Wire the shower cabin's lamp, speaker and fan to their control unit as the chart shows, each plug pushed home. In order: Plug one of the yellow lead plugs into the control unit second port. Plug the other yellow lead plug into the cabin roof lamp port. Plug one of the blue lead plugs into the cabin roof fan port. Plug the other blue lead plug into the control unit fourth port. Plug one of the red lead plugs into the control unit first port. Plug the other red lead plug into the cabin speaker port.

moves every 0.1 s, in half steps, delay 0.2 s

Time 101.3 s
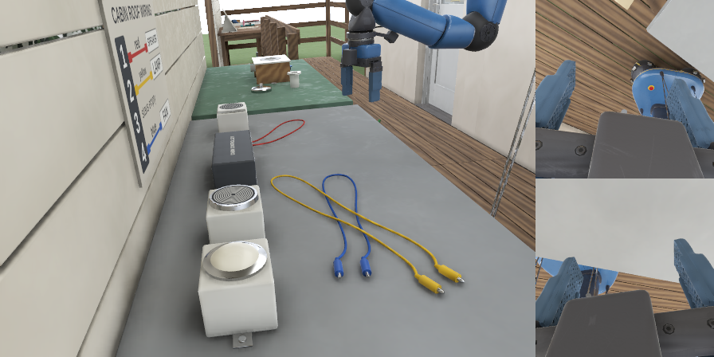C524 R555561519500600500451500587094e630526530 L600520317500600500451500587094e649483377

hold
B501500499
B504501497
R500500500 B508503493
B511504489
L496502497 B515505486
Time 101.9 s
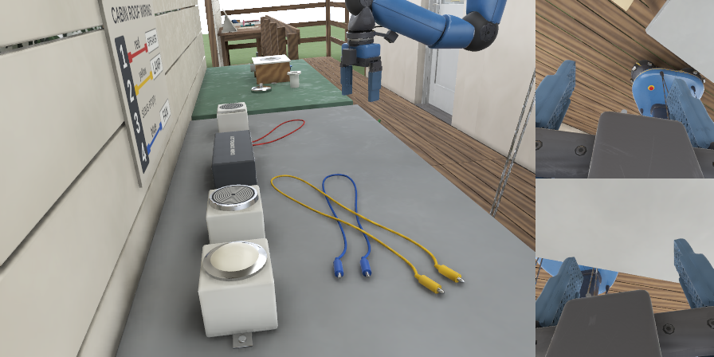C524 R554561520500600500452500588094e630526529 L598520317500600500452500588094e646483376

B519506483
B522507480
B524508478
B527508476
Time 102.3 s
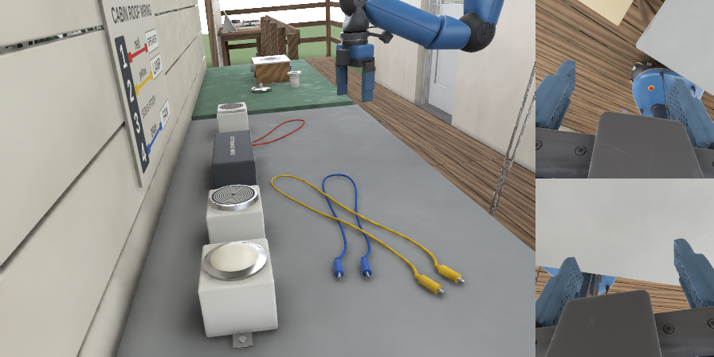C524 R550561520500600500457500590094e626526526 L582520316500600500457500590094e634483372

B530509473
B531510471
B532510470
B534510469
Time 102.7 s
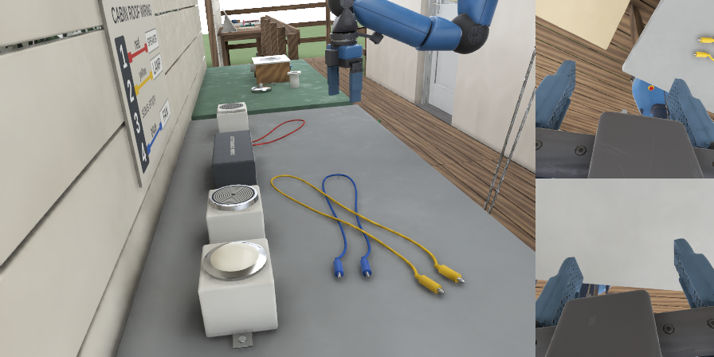C524 R543561522500600500464500593094e619526522 L559520315500600500465500593094e615483368

B535510469
B534511469
B534510469
B533510469
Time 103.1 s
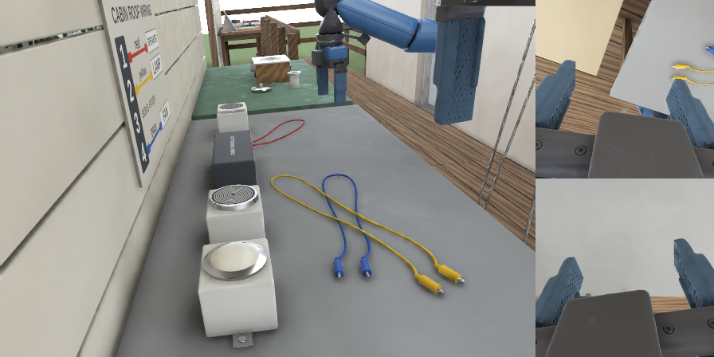C524 R535561525500600500474500596094e611526517 L531520317500600500474500596094e592483364

B532510470
B530510472
B529509474
B526508476
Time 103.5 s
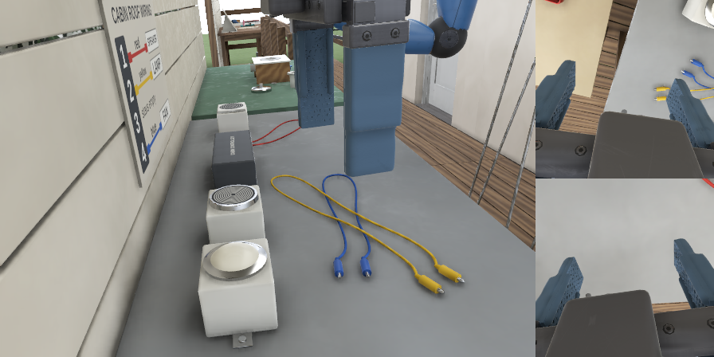C524 R528561528500600500483500598094e603526514 L505520322500600500483500598094e570483363

B523507479
B520506482
B517506484
B514505487
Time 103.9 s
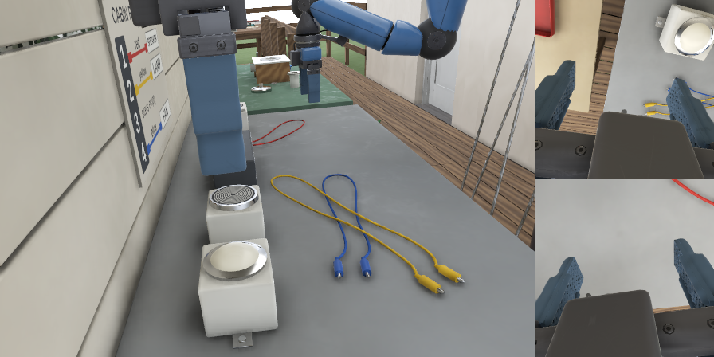C524 R522561531500600500489500599094e596526512 L486520327500600500489500599094e554483363

B510503491
B506502495
hold
hold
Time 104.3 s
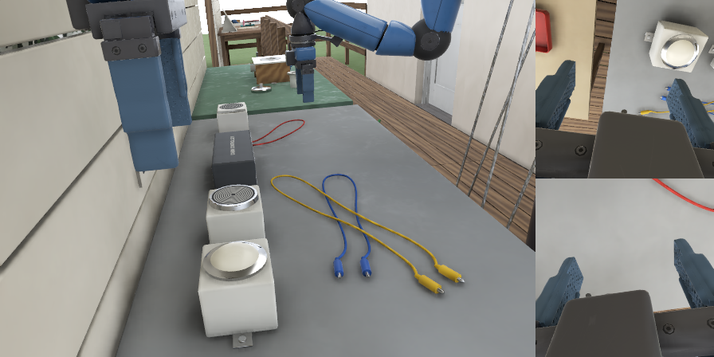C524 R520561532500600500492500600094e594526511 L477521329500600500492500600094e546483364

hold
R503500485500496502460
R498504464500490502460
R496506435499482504460
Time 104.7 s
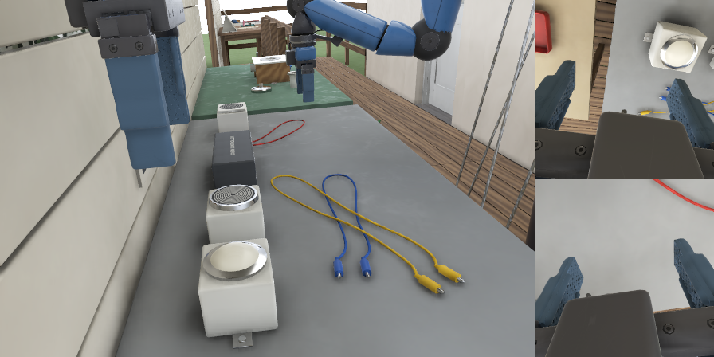C524 R521561531499600500491500600094e594527510 L478520329500600500492500600094e546483364

R497506411497476507500
R500508398497472507460
R501508393497470507460
R500508391497470507472
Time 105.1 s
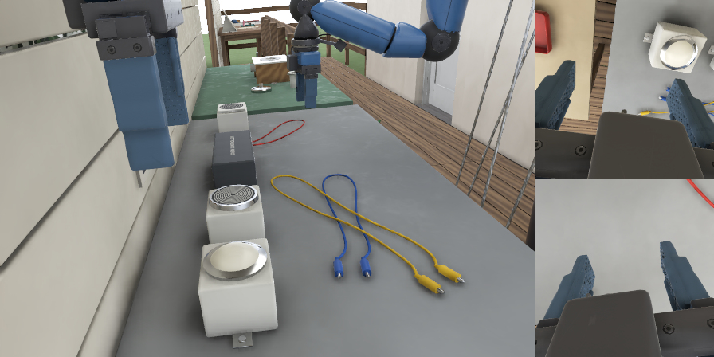C524 R520563513496600499474500597054e599527507 L477520329500600500492500600094e546483364

R500508391495470507500
R498510390495470507500
R498510390495470507500
R498508390493470508500
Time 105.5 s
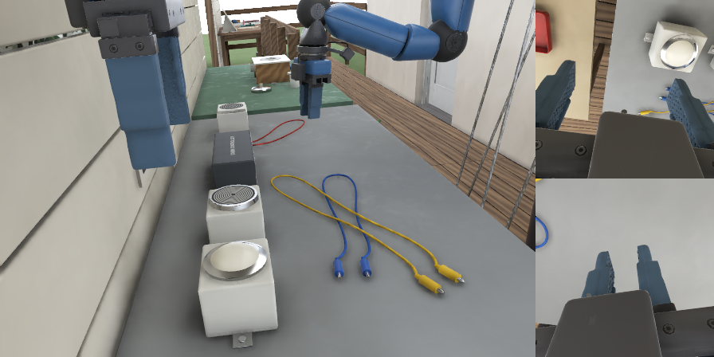C524 R520565489491600496453499588026e601527505 L478520329500600500492500600094e546483364

R500508389493470506500
R500508389493470506500
R500508387493470506500
R500508387493470506500
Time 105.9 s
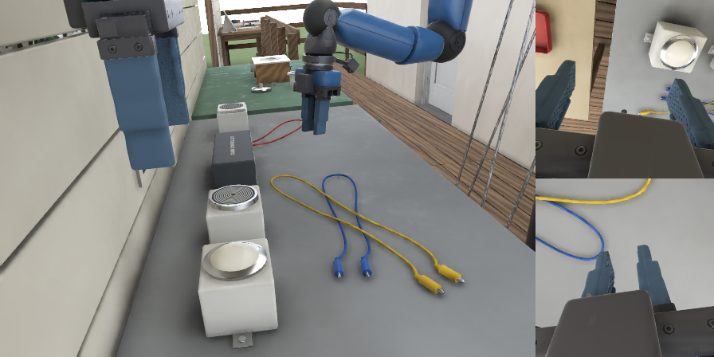C524 R520567465488599490434500575026e598527502 L478520329500600500492500600094e546483364

R500508389493470506500
R500508389493470504500
R500508389493470504500
R500508387493470504500
